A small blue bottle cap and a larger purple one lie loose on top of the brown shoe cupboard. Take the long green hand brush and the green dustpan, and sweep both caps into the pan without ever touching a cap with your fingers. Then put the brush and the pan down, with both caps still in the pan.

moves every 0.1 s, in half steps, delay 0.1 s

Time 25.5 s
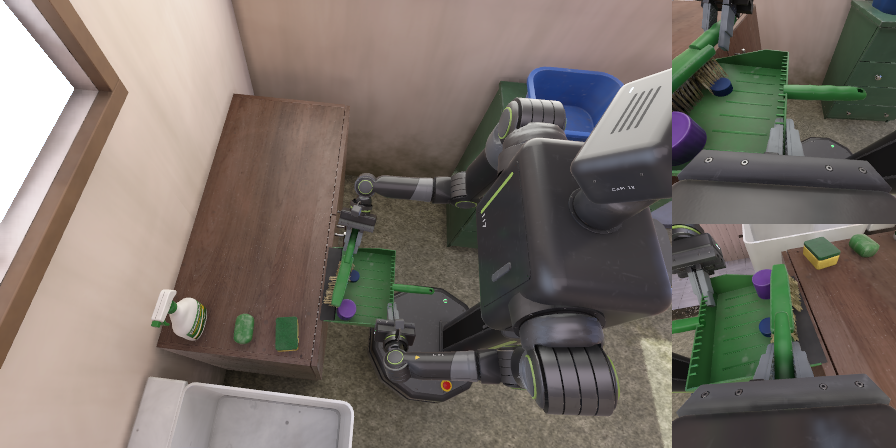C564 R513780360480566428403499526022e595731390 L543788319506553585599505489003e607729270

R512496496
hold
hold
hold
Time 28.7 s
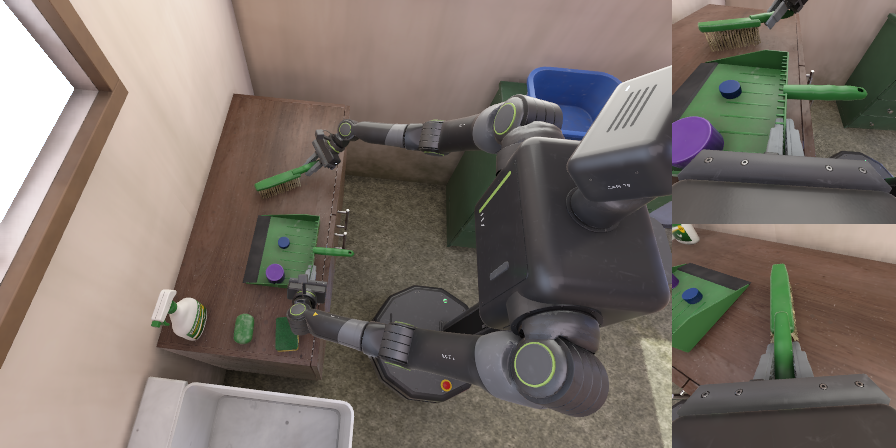C564 R473780436431566470460500592022e573716423 L481784348510554584599500488003e536717280

L505498496499500498500
hold
hold
R503494497498500501500
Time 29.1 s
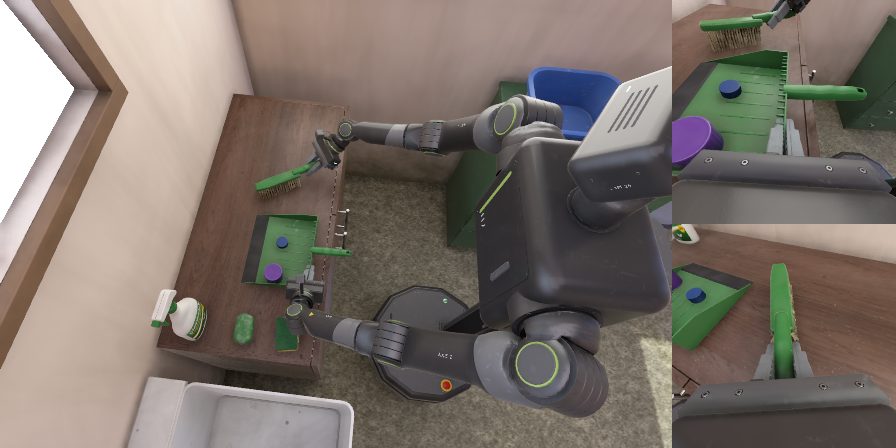C564 R473780436431566470460500592022e573716423 L480784348510553584599500488003e533715280

hold
hold
R500492497
hold
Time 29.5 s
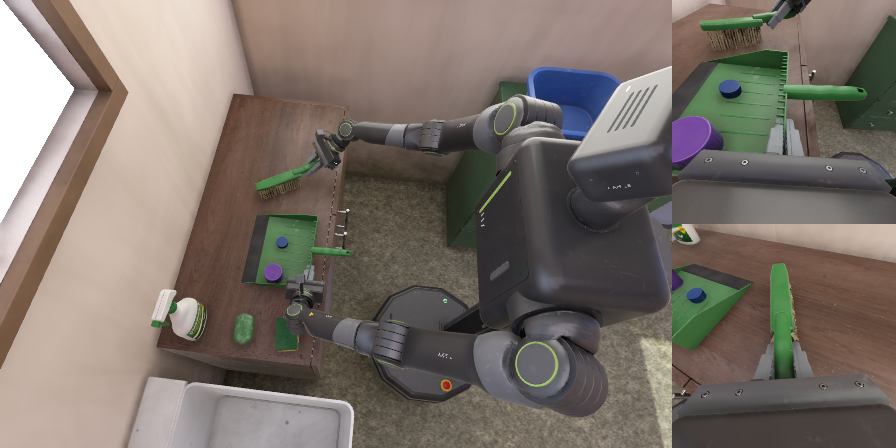C564 R474781436431565469460501592022e573716423 L480784348510553584599500488003e533716280

R500494497503500500522 L505498496499500498540
R502494496 L505498496499500498540
R502494496500500500500 L505498496499500498540
L505498496499500498540
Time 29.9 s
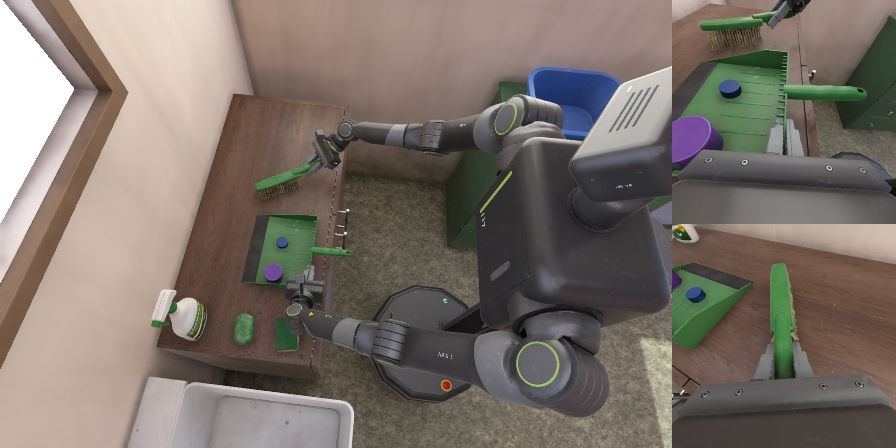C564 R473780436431566470460499592022e573716423 L480784348510553584599500488003e533715280

L504492499500500500532
L506492498
hold
hold
